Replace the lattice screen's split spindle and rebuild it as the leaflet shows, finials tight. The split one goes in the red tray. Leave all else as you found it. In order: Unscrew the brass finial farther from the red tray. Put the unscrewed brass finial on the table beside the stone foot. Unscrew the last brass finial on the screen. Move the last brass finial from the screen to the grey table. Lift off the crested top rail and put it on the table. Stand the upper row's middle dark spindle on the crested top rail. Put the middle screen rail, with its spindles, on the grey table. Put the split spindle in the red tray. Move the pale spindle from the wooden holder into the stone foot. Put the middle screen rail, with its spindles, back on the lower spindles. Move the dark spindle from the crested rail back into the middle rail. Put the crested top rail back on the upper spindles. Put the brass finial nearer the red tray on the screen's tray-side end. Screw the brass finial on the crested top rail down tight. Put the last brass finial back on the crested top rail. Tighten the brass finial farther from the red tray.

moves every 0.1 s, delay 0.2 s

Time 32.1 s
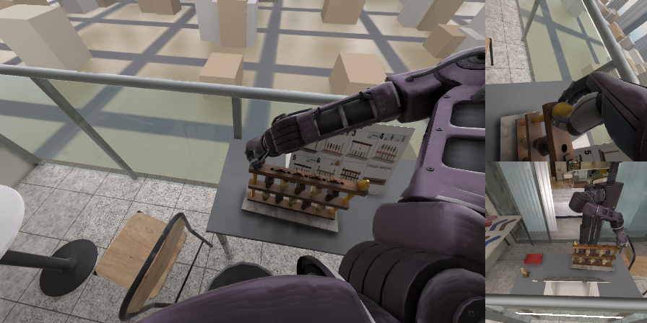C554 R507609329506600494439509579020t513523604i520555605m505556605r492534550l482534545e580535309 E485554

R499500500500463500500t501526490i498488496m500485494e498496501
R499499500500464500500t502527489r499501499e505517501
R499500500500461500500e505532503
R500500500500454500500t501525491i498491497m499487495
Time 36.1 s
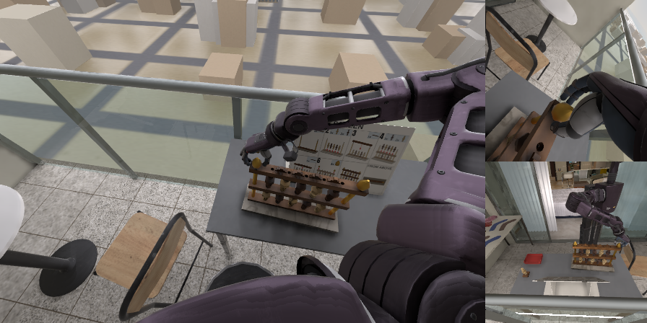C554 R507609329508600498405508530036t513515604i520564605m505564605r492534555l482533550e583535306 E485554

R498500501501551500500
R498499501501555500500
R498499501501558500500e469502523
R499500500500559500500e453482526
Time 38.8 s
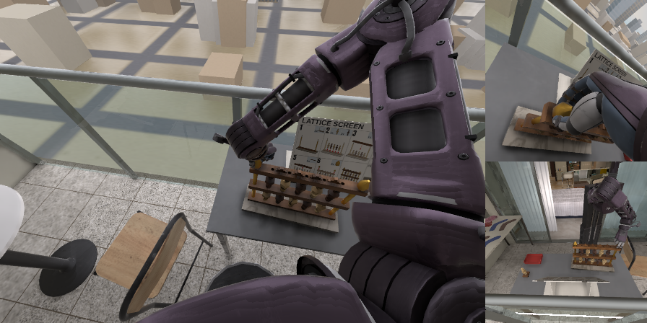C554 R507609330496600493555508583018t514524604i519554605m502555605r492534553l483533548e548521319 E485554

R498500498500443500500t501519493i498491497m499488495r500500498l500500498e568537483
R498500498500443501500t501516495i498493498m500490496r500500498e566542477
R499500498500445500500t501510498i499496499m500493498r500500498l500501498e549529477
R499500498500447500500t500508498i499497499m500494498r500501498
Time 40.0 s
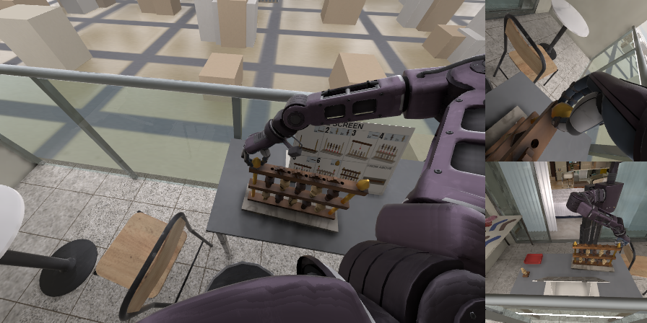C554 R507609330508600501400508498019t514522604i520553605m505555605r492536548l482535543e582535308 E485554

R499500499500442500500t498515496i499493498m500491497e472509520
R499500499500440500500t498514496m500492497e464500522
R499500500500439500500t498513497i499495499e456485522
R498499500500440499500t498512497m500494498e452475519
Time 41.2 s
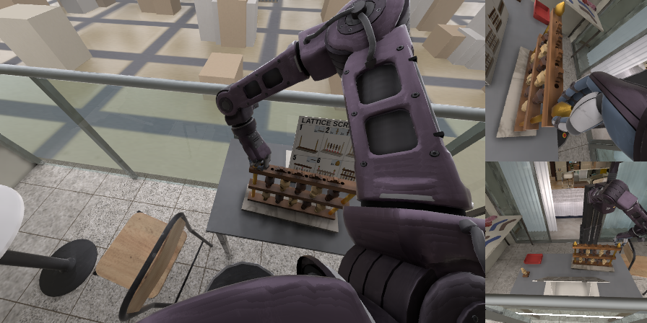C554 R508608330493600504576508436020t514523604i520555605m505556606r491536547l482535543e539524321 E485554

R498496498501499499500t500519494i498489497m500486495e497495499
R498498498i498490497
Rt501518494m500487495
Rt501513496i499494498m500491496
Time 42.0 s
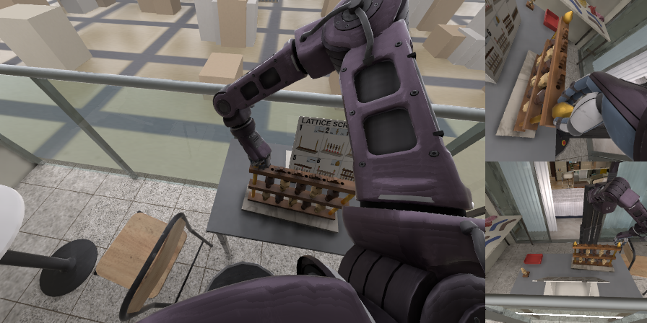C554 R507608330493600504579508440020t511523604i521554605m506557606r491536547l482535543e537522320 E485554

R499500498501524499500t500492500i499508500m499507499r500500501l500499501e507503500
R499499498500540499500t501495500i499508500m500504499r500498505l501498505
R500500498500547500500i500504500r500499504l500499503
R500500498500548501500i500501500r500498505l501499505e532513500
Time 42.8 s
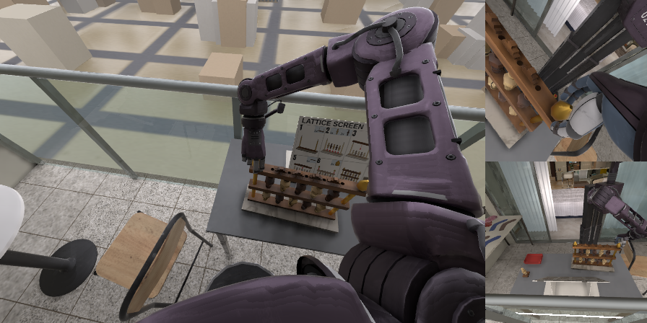C554 R507609330499600508505508400037t512515604i520565605m505564605r491534553l482533548e551529320 E485554

R498499499500501500500
Rr500500501
Rt500504501i500495500m500495500
hold
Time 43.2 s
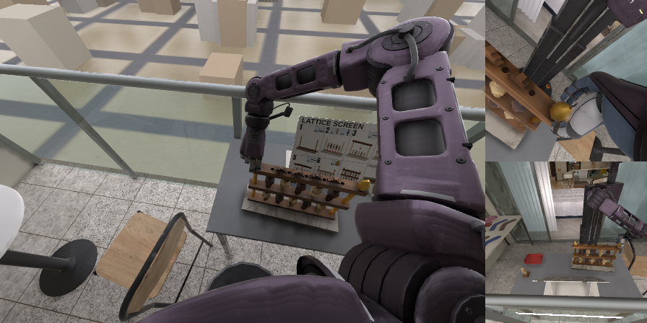C554 R507608330501600508481508402036t512515604i520564605m505564605r491534555l482533550e557531320 E485554

Rt500504500i500495500m500495500
Rt500505500i500495500m500495500
Rt500505500i500495500
hold
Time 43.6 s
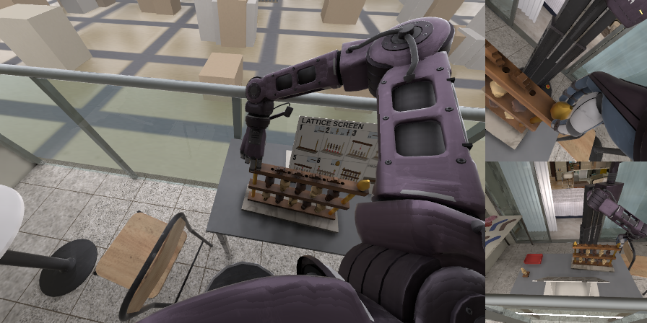C554 R507609330501600508481508402028t513518605i520559605m505559605r491534555l482533550e557531320 E485554

Rt501513496i499493498m500494497
Rt504532486i498484494m500485493r500500498l500500498
R500500499500496500500t506542476i497478490m499480489l501500498
R500500498500480500500t505537481i497479492m499482491r500500498
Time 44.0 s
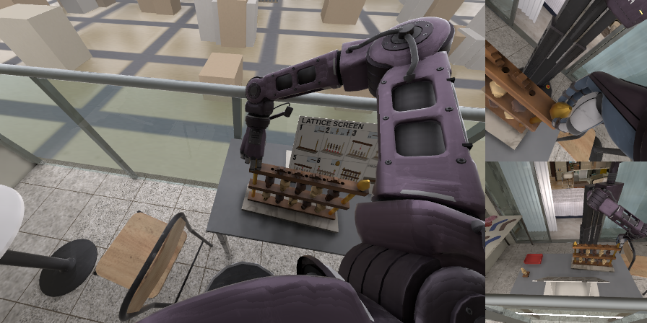C554 R507608330501600508481508402021t512522604i520556606m505555605r491534555l482533550e557531320 E485554

R501500498500463499500t506535483i496478492m500482492r500500498l501500498e480501506
R500500498500455499500t507531485i495480492m503486494r500500498e471493505
R500500499500454500500t506525490i496484495m503488496r500500498l500500498e467483502
R501500499500455500500t505519493i497488496m503493497r500500498l500500498e468480499
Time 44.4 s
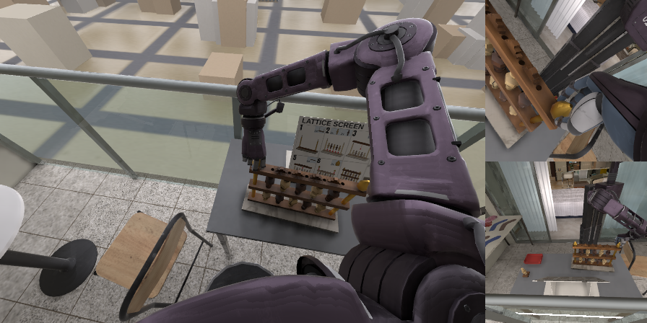C554 R508609329498600507517508402017t510525604i522556605m502553604r491534552l483533547e553532321 E485554

R501499500501459499500t503514496i498490497m503495498r500500498e474483498
R501497500501475499500t503510498i497492498m501496499r500500498l500501498
R501495501500491500500t503507498i498494498m501498499r500501498e493493498
Rt503506499i499495499m501499500
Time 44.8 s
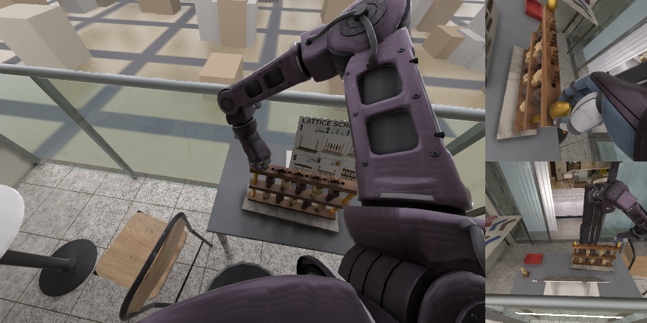C554 R508609330495600505570508429019t512523604i521556605m505554605r492534550l482533545e541525321 E485554

Rt502506499l500501499
R499498499t503511497i499492498m500496499l500501500
Rt503518494i498488496m500493497
R499500499t502513497i499492498m500495498
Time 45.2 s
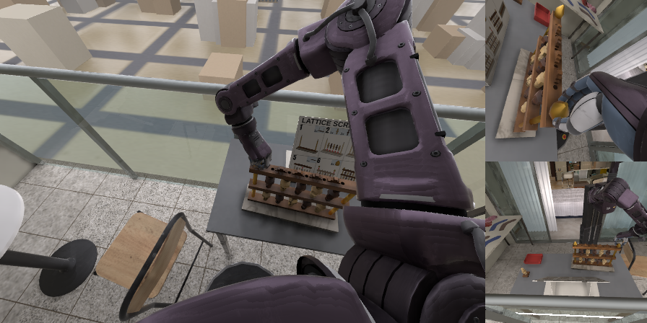C554 R508607330494600505573507432021t512522604i520557606m505555605r492535548l482534544e539523321 E485554

R499502499t500503500i500498500m500499500
R499504499500502500500t500498500i500502500m500502500
R499503500500503500500t500496500i500504500m500504500
R499502500500509500500t500494500i500506500m500507500l500499500
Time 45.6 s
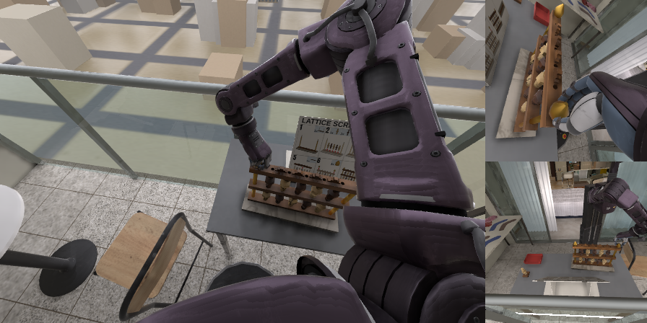C554 R508608330494600505572508431021t512522605i520557606m505555605r492535548l482535544e539523321 E485554

R499500498501528500500t501493500i500506500m500509500r500499503l500500501e509502500
R499500497501546500500t500496500m500506500r500499504l501498503
R499499498500555500500m500502500r500499503l501498503e534515500
R499499498499552500500r500500502l500499504e539517498
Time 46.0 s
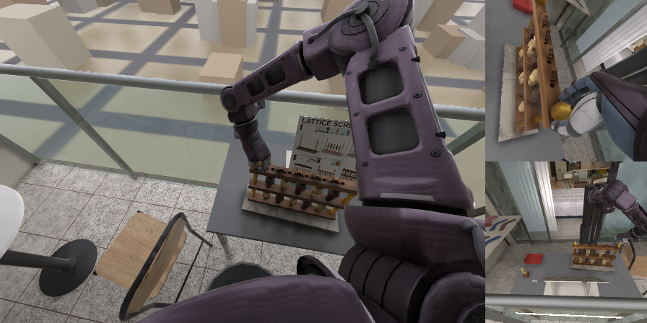C554 R508609330495600506558508419033t512517605i520562606m505562605r492535549l482534544e541524321 E485554

R500499499499532500500i500499500r500500502l500500503
R499500498500512500500
Rr500500502
Rr500500502l500500501
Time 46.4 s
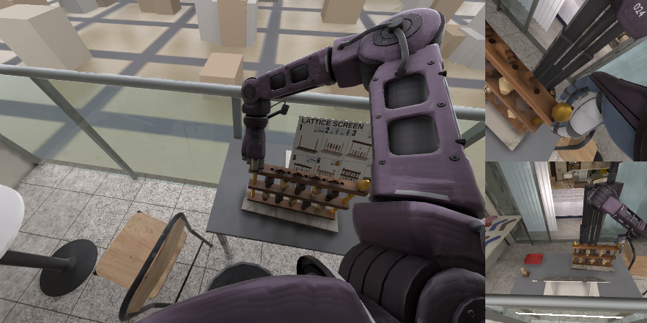C554 R508609330500600507494507400036t512515604i520564606m505564605r492534553l482533549e552529320 E485554

hold
hold
R501499499
R501499499
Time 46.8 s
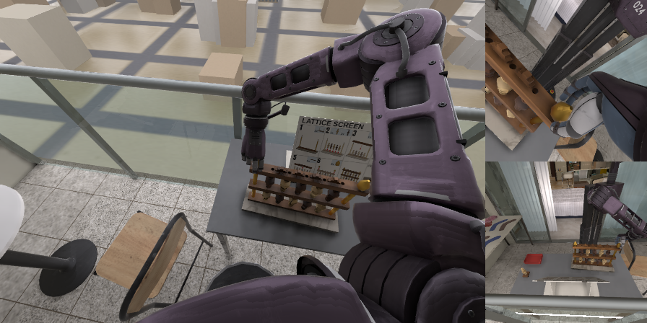C554 R508609330500600508493508401036t512515604i520563606m505564605r492534555l482533550e553529320 E485554

hold
hold
Rt500504500i500495500m500497500
Rt500505500i500494500m500495500
Rt500505500i500494500
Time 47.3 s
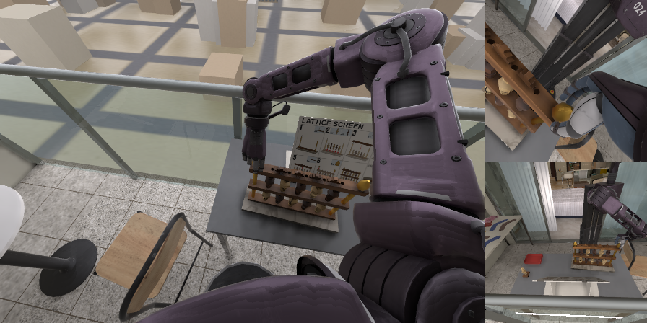C554 R508609330500600508493508401036t512515604i520563606m505564605r492534555l482533550e554529320 E485554

Rt500505500i500495500m500495500
Rt500504500m500495500
Rt500502500m500498500
Rt502517495i498491497m500493497r500500499l501500499
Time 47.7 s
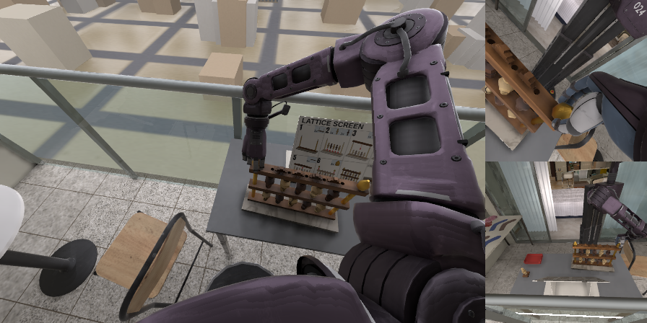C554 R508609330500600508494508400024t512520605i520556606m505558605r492534555l482533550e554529320 E485554

Rt504536483i497481492m499484492r500500497l501500498
R500500499500499500500t506542476i497478490m499480489
R499499499500485500500t505536481i497481492m499482491l501500498
R498499499500467500500t504529487i495485494m499483493r500500498l501500498
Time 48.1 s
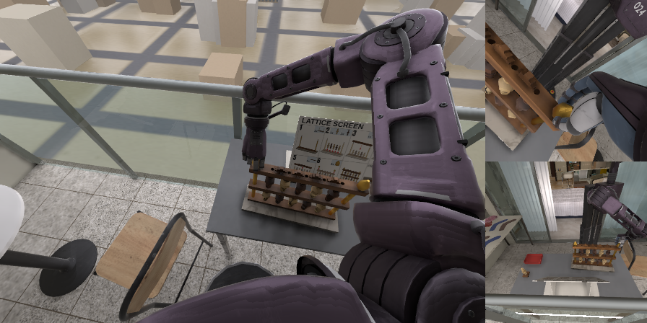C554 R508609330500600508494508400018t513524604i520553605m505557605r492534554l482533549e554529320 E485554

R498499498500457500500t503521492i495496499m499486495r500500498e476496504
R497499497501454500500t502517494i497495499m501487496r500500498l500500498e471486501
R496499497501453500500t501514496i498496499m501489496r500500498l500500498e470483499
R497499497500455500500t500509498i498497499m501491497r500500498e476486498
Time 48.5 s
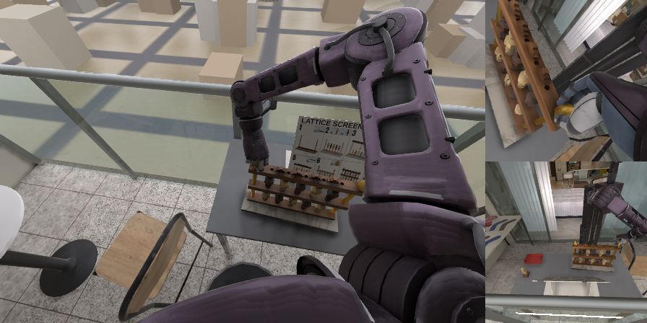C555 R508609330497600507531508405015t513526603i521550604m504558605r492534552l483533547e547529321 E485554

R498498497499468500500t498506499i498498500m501493498r500500498l500500498
R498495497t497504499i499499500m501494498r500501498e493493498
R498496497500497500500t496504499i499500500l500501499
Rt496503499m500496499
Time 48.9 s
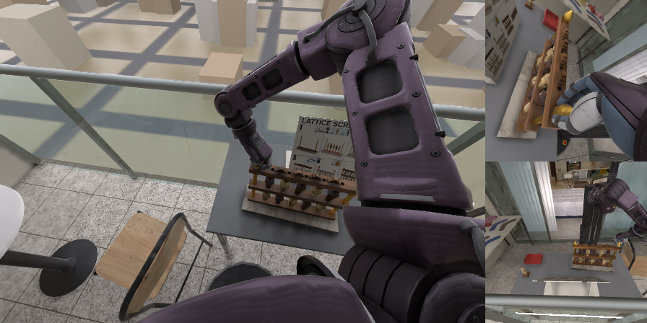C554 R508608330494600504580508440018t515524604i520551605m505558605r492534549l482533544e539523320 E485554

Rm500495498r499501500l500501500
Rt496506498m500494497
R498498497t496509497i500497499m500492497l500501500
R499493494500503500500t496511497i500496499r500501499
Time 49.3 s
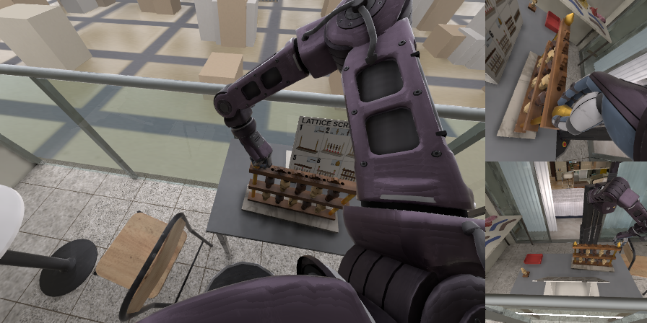C554 R508608330494600504580508441019t514523604i520552605m506557605r492535548l482534544e538522320 E485554

R499486490500509500500t496515495i499495498m499490496l500501499e505490496
R501485479500522500500t496516495e512488494
R503490467500535500500t497511497i500497499m499494498e521490493
R506494460499545500500t501502500i500500501m500503502e536498493
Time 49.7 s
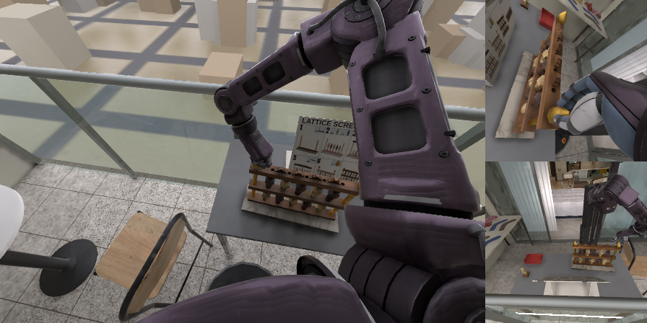C555 R508604328494600505574508434008t513528603i519548604m505551603r491536548l482535543e539520319 E485554

R507494460499549500500t502488504i501508502m500507504r500498507l501498506e550508493
R505498464499551500500e560522492
R502503468499552500500e563533489
R498508475499551500500r500500503l500500503e556541487
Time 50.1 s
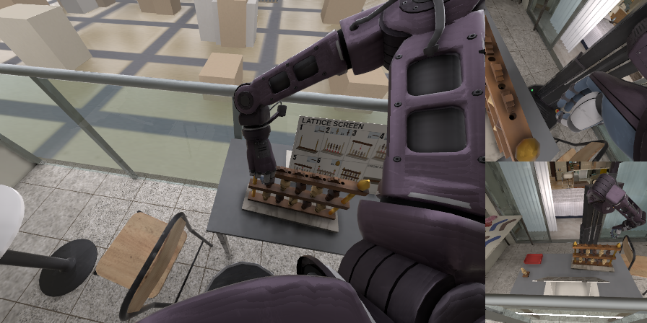C554 R511602313498600508519508402010t513529603i519551605m505553604r492534551l482534546e553518317 E485554

R495513481499551501500e551543483
R493519487499551501500l500500501e541537482
R492523491500551501500e532529482
R491526495500551500500e523526485
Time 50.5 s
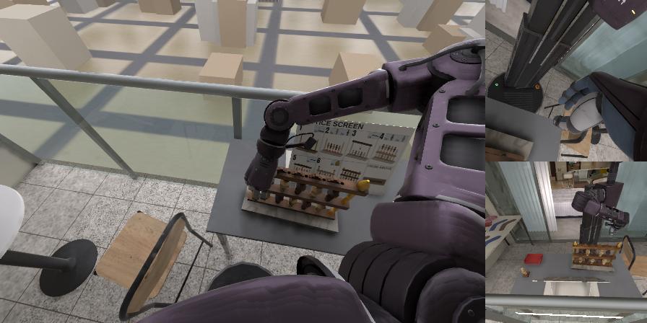C554 R510606304504600507449508414018t513524605i520555605m505554605r492534555l482533550e575534312 E485554

R489528498500549501500e518528488
R488531501500548501500
R487532503500546501500
R486534504500548501500e504555491
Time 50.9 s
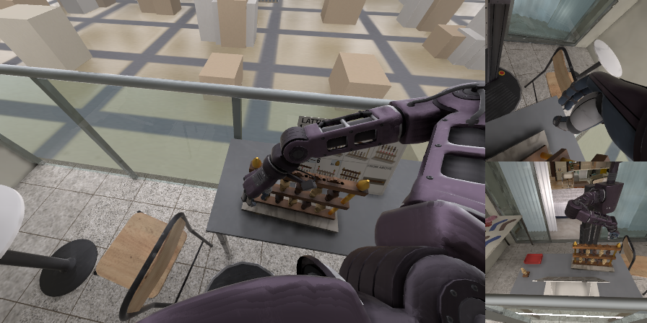C554 R507616302507600503408508461018t513524605i520555605m505554605r492534555l482533550e585545306 E485554

R485535506501550501500
R486537508502551501500
R484538509502551501500
R483538509502550501500e468552500
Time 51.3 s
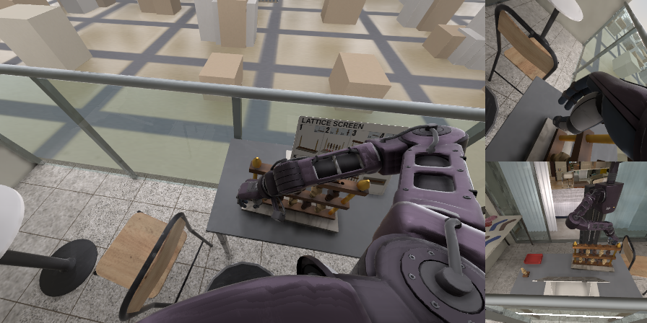C554 R502632305508600497407508537018t513524605i520555605m505554605r492534555l482533550e585565304 E485554

R483535509502545501500e464546499
R482533507501540501500e457528510
R485527505500531501500e445493533
R489519506501522500500e437466545
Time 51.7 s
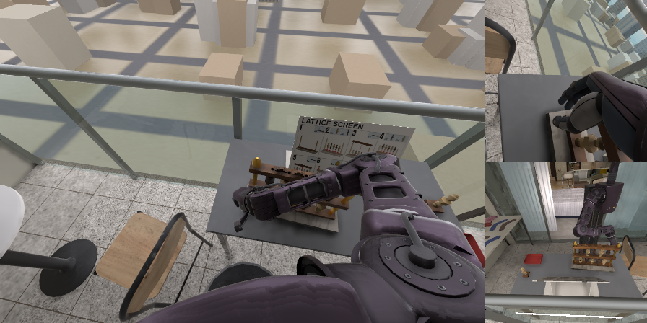C554 R495648308503600494451507587018t513524605i520555605m505554605r492534555l482533550e573586304 E485554

R493515508501518499500e440464536
R494514507501517499500e449477520
R494514505501516499500e456488510
R493514504500516499500e464496504
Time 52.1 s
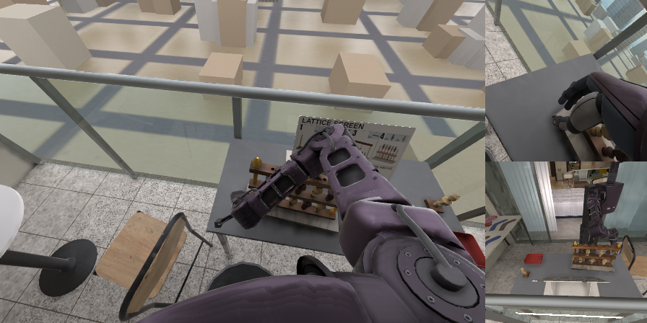C554 R491656311501600494481506598018t513524605i520555605m505554605r492534555l482533550e550578318 E485554

R489522506500521500500e465508498
R485532509500527500500e465521491
R488532506500522499500e477526487
R494526502
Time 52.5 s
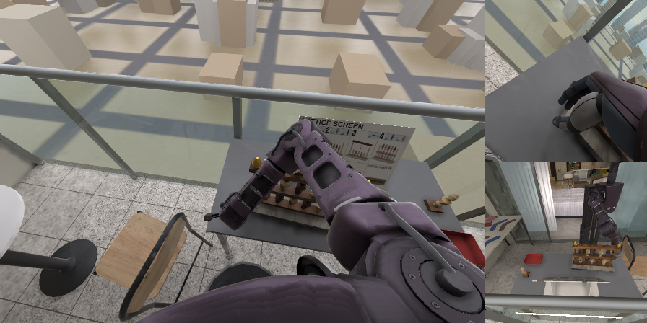C554 R487665314499600494510506599018t513524605i520555605m505554605r492534555l482533550e533576320 E485554

R499515499500502500500
hold
hold
hold
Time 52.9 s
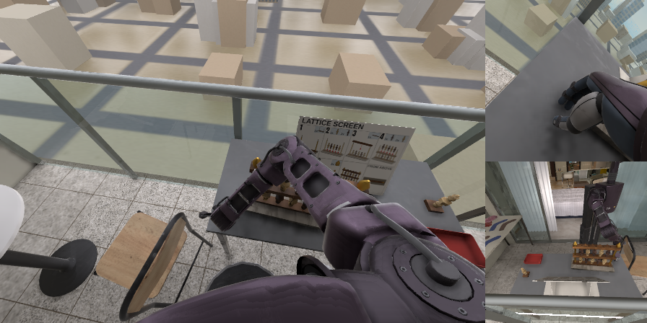C554 R485674315499600494524506597018t513524605i520555605m505554605r492534555l482533550e527585316 E485554

hold
hold
R499500500
R498500500
hold
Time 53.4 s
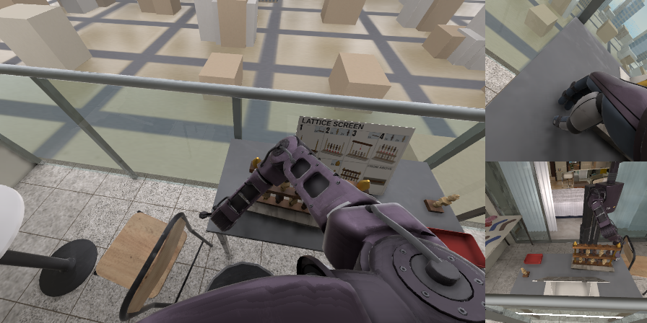C554 R485674315499600494524506597018t513524605i520555605m505554605r492534555l482533550e527585316 E485554

hold
R499487499t500498500i500502500m500503500
R499473500501496500500t500488500i500512500m500512500e498475512
R496457505500482500500e501456519
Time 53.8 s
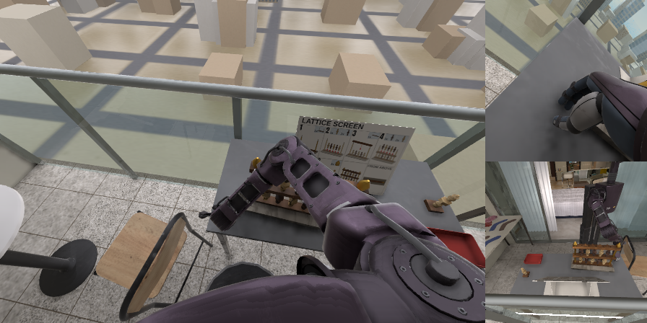C554 R485674315499600494524506597018t513524605i520555605m505554605r492534555l482533550e527585316 E485554

R493448509499467500500e509443520
R495442510499459499500e523438517
R499440509499457499500t500499500e541445510
R503438507499460500500e556454502
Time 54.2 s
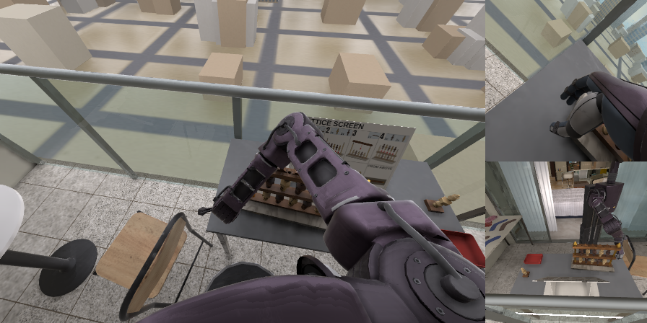C554 R484658317500600494499506600040t513513605i520566605m505566605r492534555l482533550e529569322 E485554

R508437506499465500500
R512437505500469500500e563467486
R514438504500471500500e565472480
R518439505499472500500e557468475
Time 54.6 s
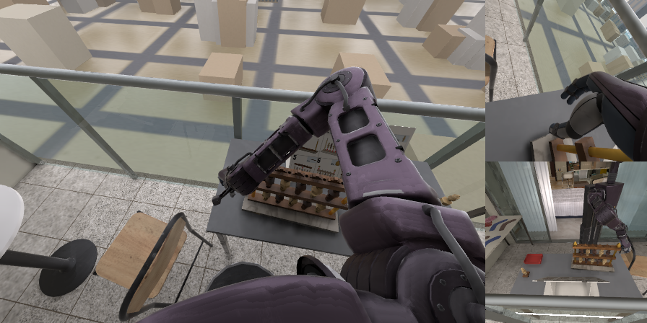C554 R485632321504600494445507583042t513512605i520567605m505566605r492534555l482533550e547546324 E485554

R521441506499473500500e548467471
R527449509499476500500e549480467
R532459512499479500500e543490468
R532479513499486500500e534499474
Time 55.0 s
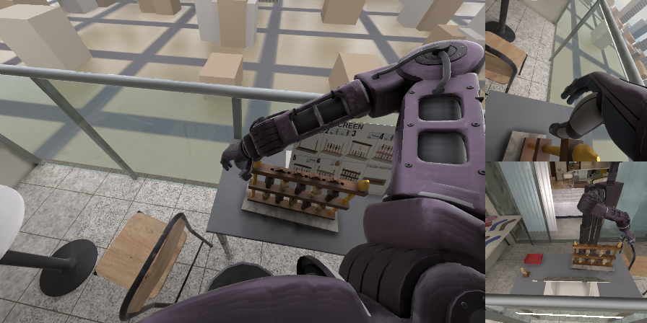C554 R493607323507600496416508554042t513512605i520567605m505566605r492534555l482533550e571534314 E485554

R527496513e524509482
R515503508
R504502503
R499500501500500500500
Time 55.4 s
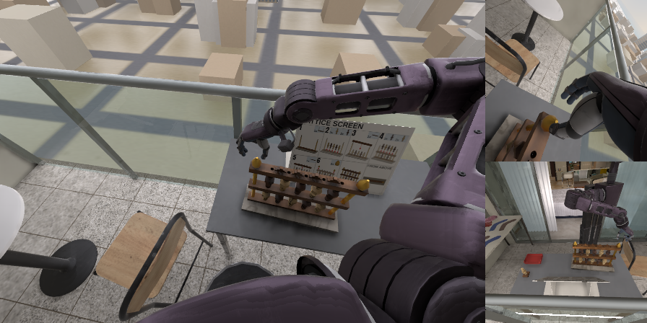C554 R506597329507600498407507536042t513512605i520567605m505566605r492534555l482533550e585533304 E485554

hold
hold
R500512499500502499500
R499524498500504499500
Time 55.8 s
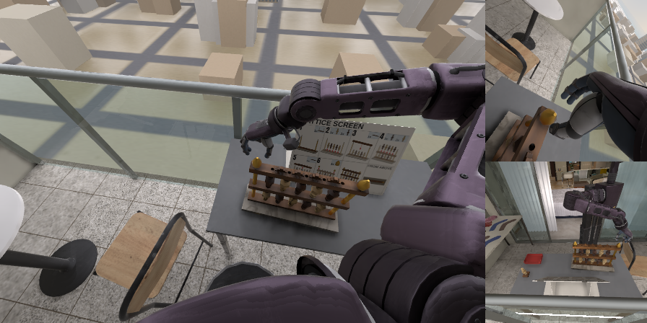C554 R507597330507600497407507536042t513512605i520567605m505566605r492534555l482533550e587534303 E485554

R498528498
R499524499e501518503
R500514499
R500505499
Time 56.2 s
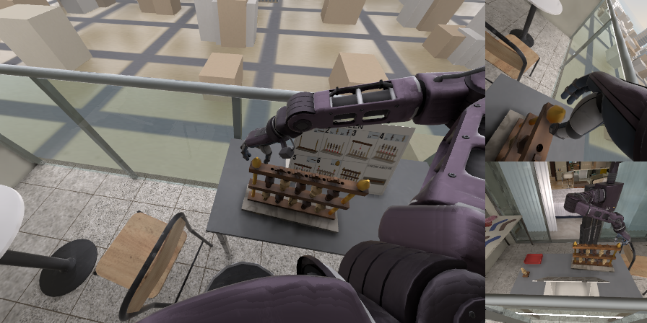C554 R507605329508600497408508539042t513512605i520567605m505566605r492534555l482533550e586537305 E485554

hold
hold
hold
Rt500506500i500494500m500494500
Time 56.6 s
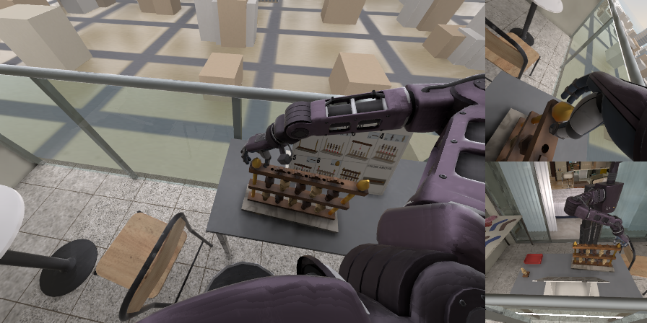C554 R507609329508600497408508539042t513512605i520567605m505566605r492534555l482533550e586541305 E485554

Rt500512500i500488500m500488500
Rt500506500i500493500m500494500
Rt501516497i499493499m500493498r500500499l500500499
Rt504534485i498484495m500484493r500500498l500500498
Rt507548469i497475489m499475487
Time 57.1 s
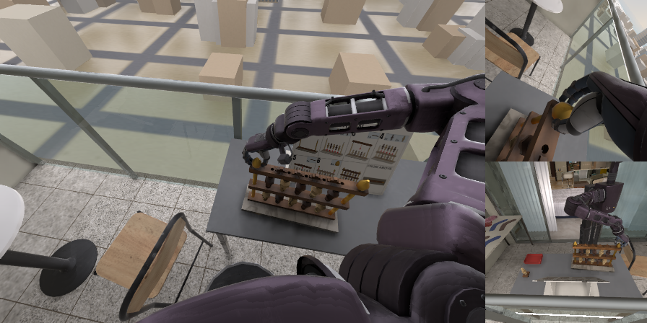C554 R507609329508600497408508539025t513520605i520558605m505558606r492534555l482533550e586541305 E485554

R499500499500497500500t508547466i497474488m499473485r500500498l501500498
R499500499500482500500i496473487m498472484r500500498l501500498
R498500500500466500500t506543472i496476490m499473486r500500498e496504504
R498500500500455500500t504537479i497479492m500478490r500500498l500500498
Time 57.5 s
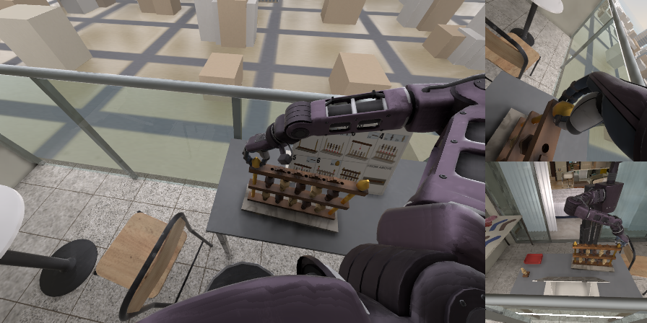C554 R507609329507600497408508537018t514526604i520555605m505557605r492534553l482533548e586541305 E485554

R499500500500450500500t502532484i496485494m500482492r500500498l500500498
R499500499500447500500t501525489i495490496m499485494r500500498
R499500499500445500500t501517494i496494498m497489496r500500498l500500498
R499500499500444500500t501510498i498498500m498493498r500501498e468504521
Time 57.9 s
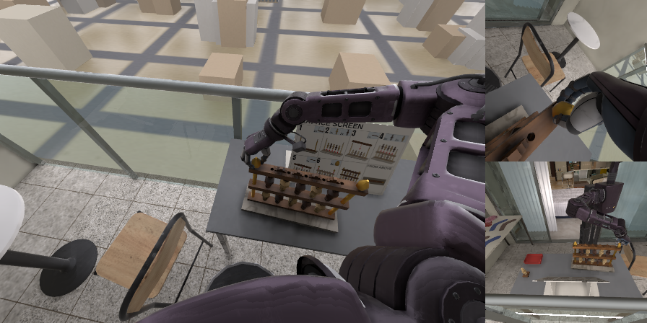C554 R507609330508600501401508489017t514525604i523553604m508557605r492534551l482533546e582544308 E485554

R499500499500444500500t501507499i498499500m499494498r500501498l500501498e465494520
R498500499500444500500t500506499i499499500m500495499l500501499e459480519
R499500499500443499500m500496499r500501499e453471517
R499499500501443499500t499510497m500496498l500501500e450466513
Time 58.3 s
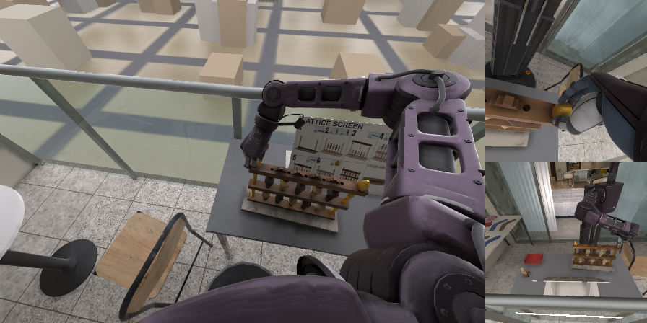C554 R508609329505600506438508422020t513523604i520555605m505557605r492534549l482533544e570545316 E485554

R499499500501443499500t499515496i499495499m500493498e449464507
R499499500501444499500t499519494i499493498m500491497r499501500e452466502
R500499499501444499500t499524491i498489496m500487495e458471498
R500498499500454499500e472480497
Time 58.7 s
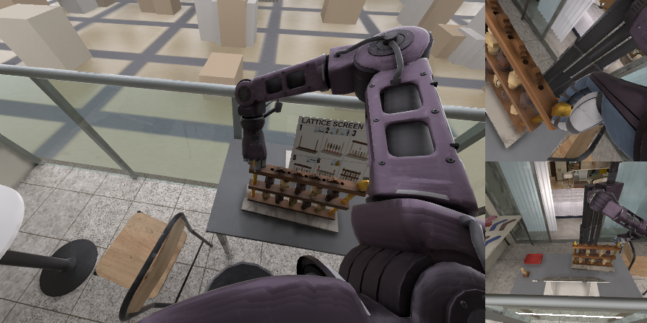C554 R508609330498600508515508401021t515523605i520556605m505557605r492535548l482535543e550532321 E485554

R500495499500475499500r500501499
R500495499i499489497
hold
R499498499t500522492i499491497m499488495
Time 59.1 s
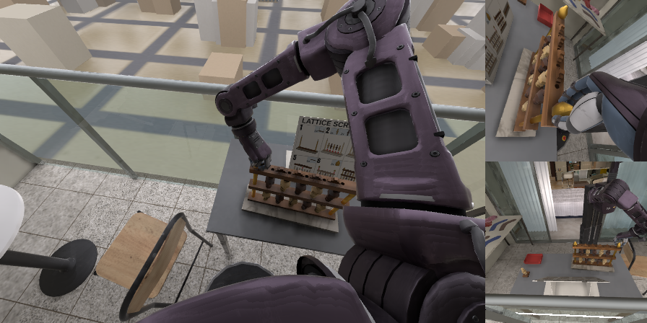C554 R508608330493600504576508435019t514524604i519555605m506556605r491536547l482535543e539523321 E485554

Rt500519494i499492498m499489496
Rt499516495i499494498m499491496
R500495498t499513496i499495499m500492497e499495498
R500488497501501500500t499512497i499496499m500493497e498487495
